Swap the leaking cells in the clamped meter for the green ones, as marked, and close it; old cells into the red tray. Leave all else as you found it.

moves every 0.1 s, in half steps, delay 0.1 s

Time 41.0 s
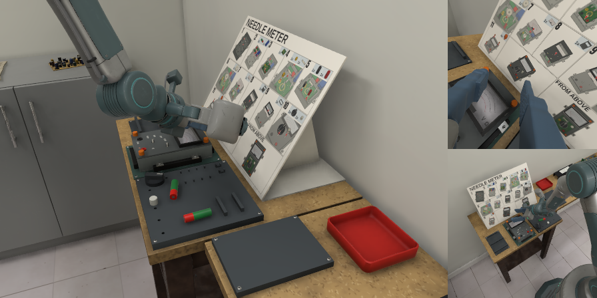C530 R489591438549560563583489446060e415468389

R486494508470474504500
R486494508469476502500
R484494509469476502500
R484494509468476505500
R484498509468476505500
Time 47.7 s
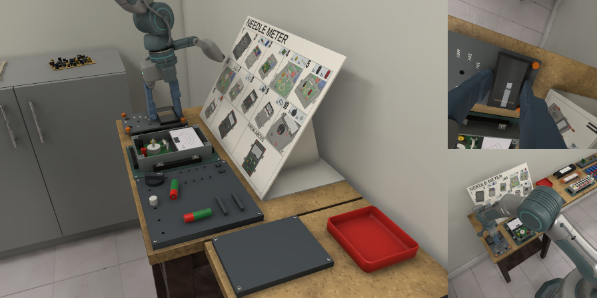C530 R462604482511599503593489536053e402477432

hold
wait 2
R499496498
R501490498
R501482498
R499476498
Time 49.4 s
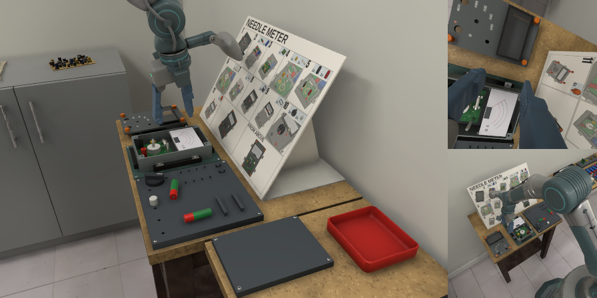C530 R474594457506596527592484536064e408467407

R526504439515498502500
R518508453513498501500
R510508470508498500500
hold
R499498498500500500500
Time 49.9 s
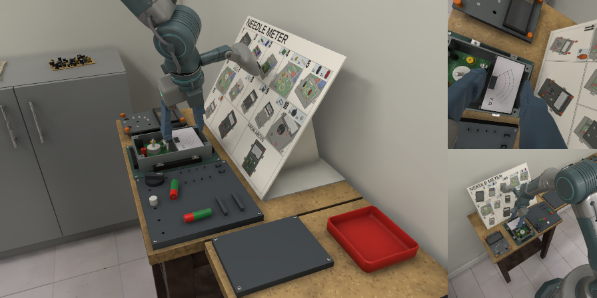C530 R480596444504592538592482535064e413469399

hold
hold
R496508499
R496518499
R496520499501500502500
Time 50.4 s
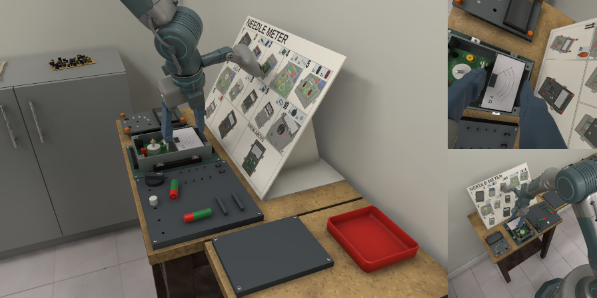C530 R480597444504593538592482535064e414469400

R498514501
R498508499
R498506499
hold
R496500501
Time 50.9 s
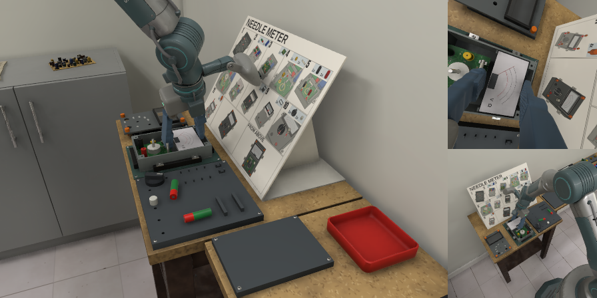C530 R479600444503592538592483535064e416471400

R496500501500500500491
hold
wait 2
R498498501
R498496501
R498492501
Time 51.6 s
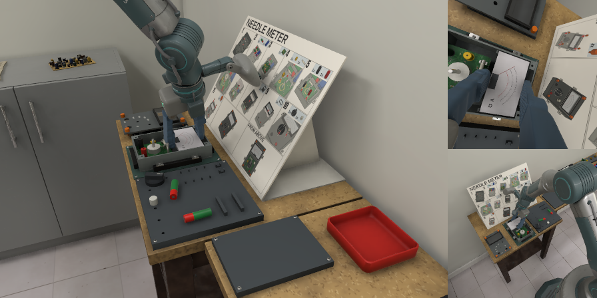C530 R479601444503592538592483535057e416471400

R496484501
R496478499
R498472499
R498468501
R498476501
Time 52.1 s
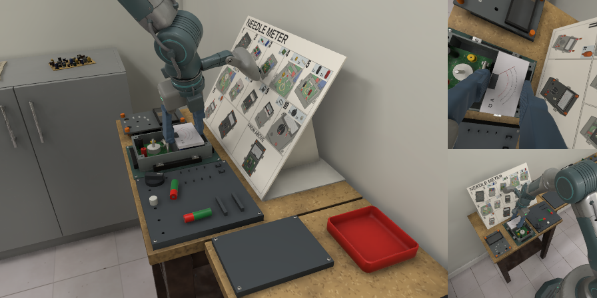C530 R479596444503592538592482535057e413468399

hold
hold
hold
hold
R505490482500504500500
R516484462499510498500
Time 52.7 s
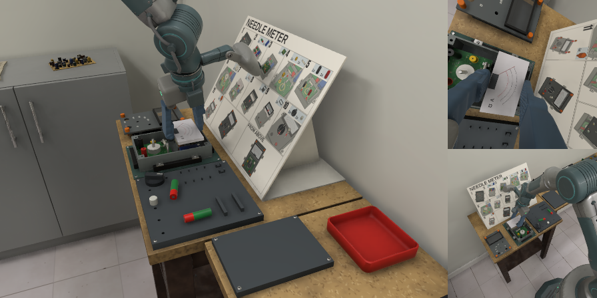C530 R480594443503592538592483535057e413468398

R526480439499514498500
R533484424500514500500
R538490413500514500500
R540494408500514500500
R540496408500514500500
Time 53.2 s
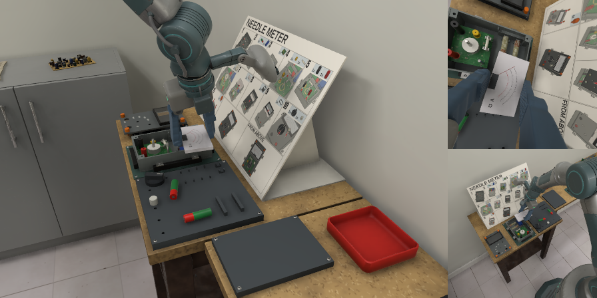C530 R490591422508592538596482522057e415467389

R540498408500512500500
R540502408499512498500
R538508406499514498500
R539512408500514500500
R538516414498514501500
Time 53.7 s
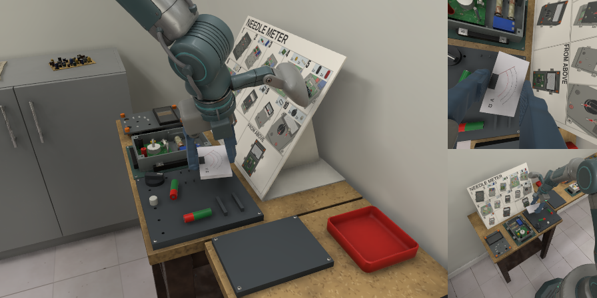C530 R500593401512592537598482512057e419472377

R531522427498514501500
R524524444499514498500
R514524461499510498500
R508522477499508498500
R504518491
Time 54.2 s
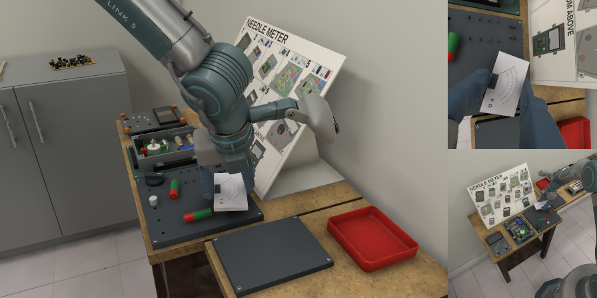C530 R506600388516592536598482502057e424478370

R499512498
hold
R496500501
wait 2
R498500501500500500505
hold
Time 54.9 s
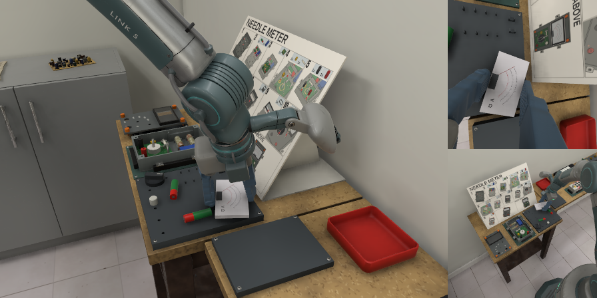C530 R506602387516592535598482501057e425479370

hold
hold
R498492501
R498488501
R500484500
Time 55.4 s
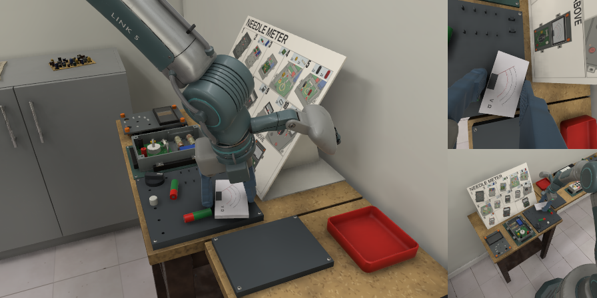C530 R506601387516592535598482501062e425479370

R498480501
R493476510496498499500
R480480526492494500500
R468484550488490501460
R458490566486488502460
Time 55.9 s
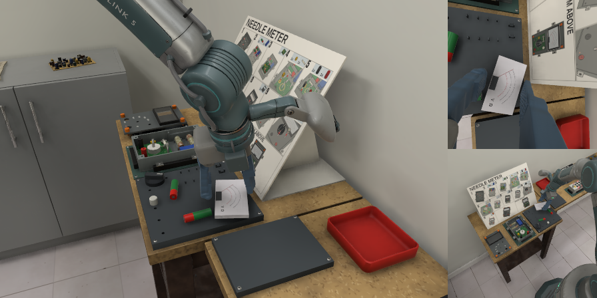C530 R504598391515593532598482505062e422475374

R451490578485488500460
R445492584486488502472
R443494587486488502500
R444496589486488502500
R444498589486488502500
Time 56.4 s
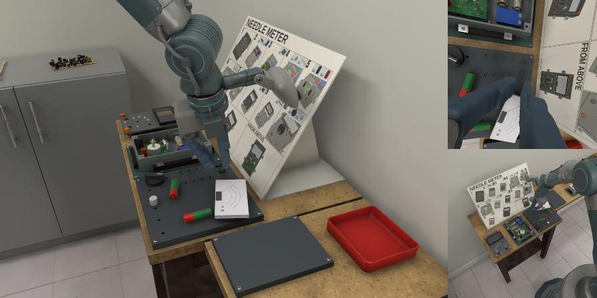C530 R492596410512597522597485517013e415468388

R444498589486490502500
R444498589486490502500
R442502589488488501500
R447502584488488501500
R450504574486488502500
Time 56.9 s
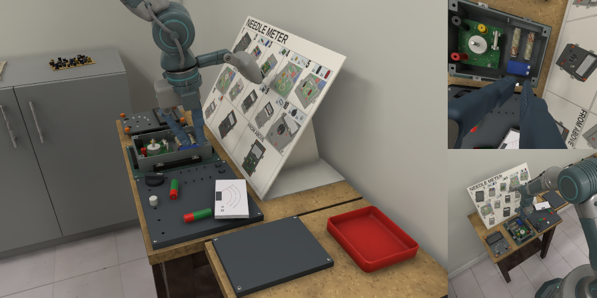C530 R478597432509599510595488528013e409465403

R460506563488490501500
R468510548490492503500
R480508531494494502500
R489504513
R495498504
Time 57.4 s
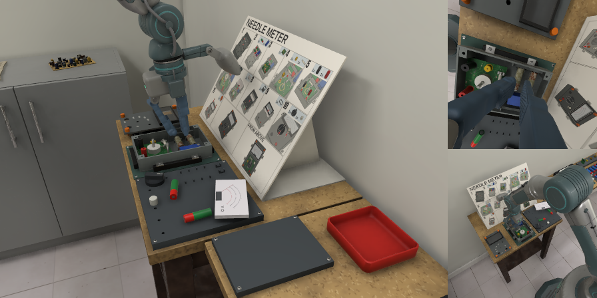C530 R470599445508600502593492536013e406467412

hold
hold
R499516498
R499534498
R499538498
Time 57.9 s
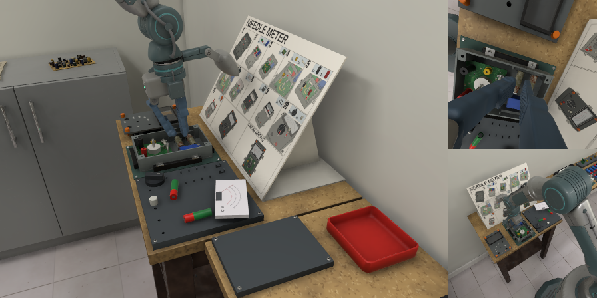C530 R470603445507600502593492536013e408469413

R498526501502500499500
R496514499
R493508498
R490504494
R486504494
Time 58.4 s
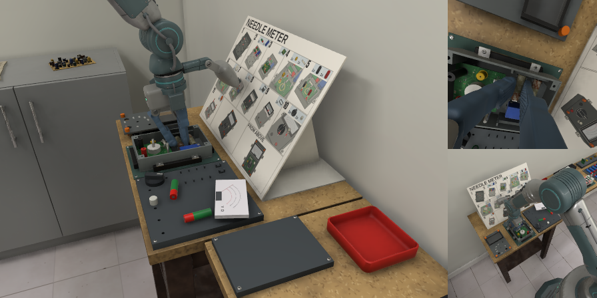C530 R470607445508600503593491536013e409470413

R484502494
R484500494
R486496494
R486494494
R486492494
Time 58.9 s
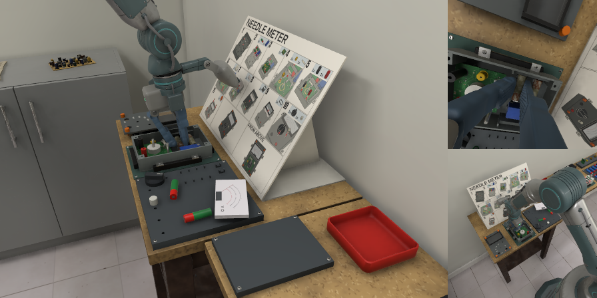C530 R470607445509600504593491536013e409470413

R488490495
R493494498499500502500
R498500499498500501500
R500506500
R500508500500500500500
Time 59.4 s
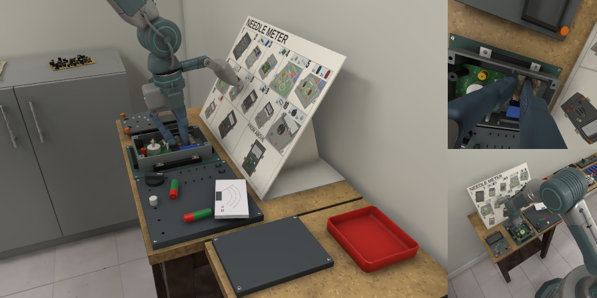C530 R470606445509600503593490535013e409470413

R498506499
R498502499
hold
R498500499500498500486
hold
hold
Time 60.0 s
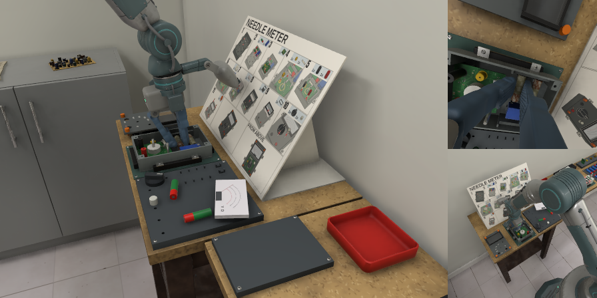C530 R470607445509600504593490536013e409470413

hold
hold
hold
hold
R498494499
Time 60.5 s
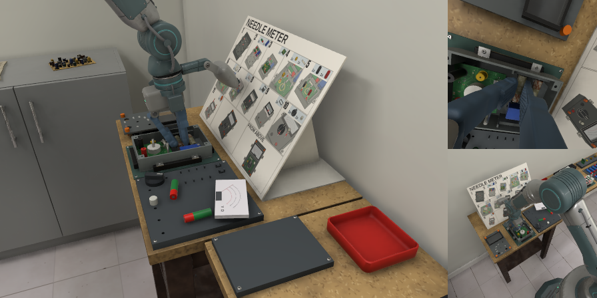C530 R470607445509600504593490536010e409471413

R498490499
R498482499
R496474499
R495470497
R496472499
R498480501
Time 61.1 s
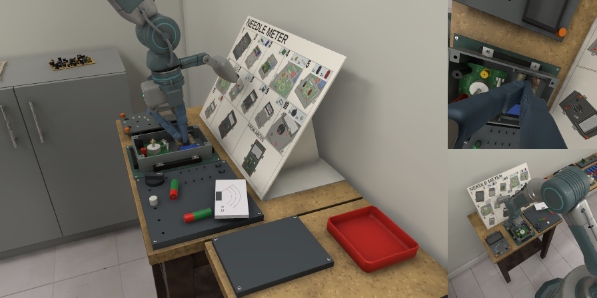C530 R469603444509600504593490536000e407467412

hold
hold
R500490500499500502514
R502482499
R502484499499500502500
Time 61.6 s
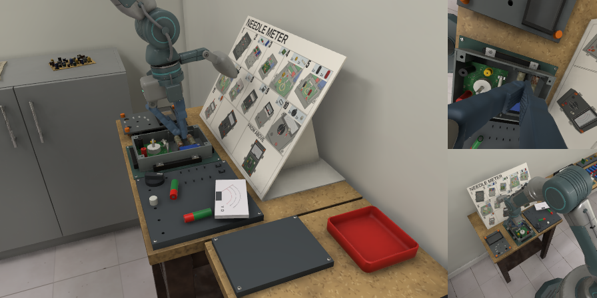C530 R470600445508600503593492536013e406467411

hold
hold
R500498500
hold
hold
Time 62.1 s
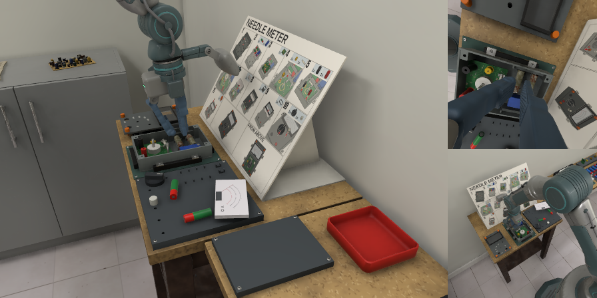C530 R470599445507600503593492536014e406467411

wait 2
R498516501
R498534501499500498500
R498538501
R498526499
R495514497
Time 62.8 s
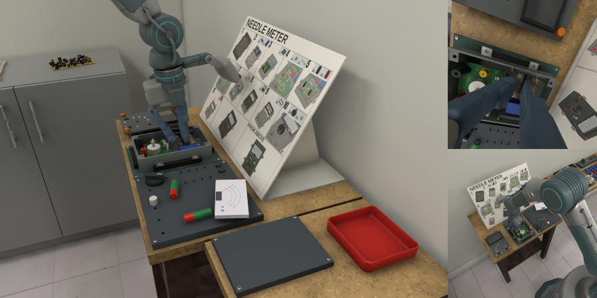C530 R470605445508600502593492536014e409470413

R493508498
R489504497
R482502495
R481500493
R481498493
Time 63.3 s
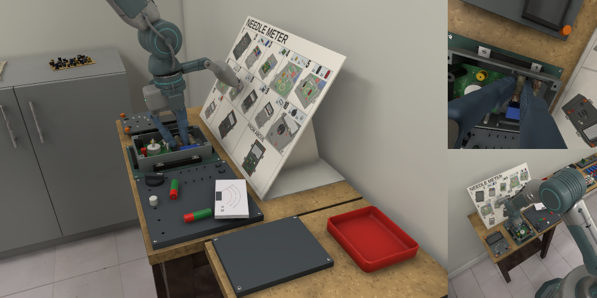C530 R470607445509600503593490536014e409470413

R481496493
R482494495
R484494494
R486494496
R493498498
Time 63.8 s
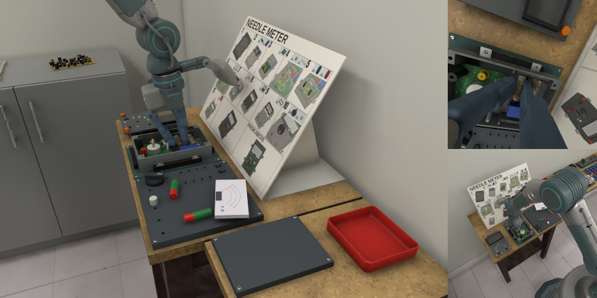C530 R469606445510599503593490536014e408469413

R500504500501500502500
R502508501500500500500
R500510500
hold
hold
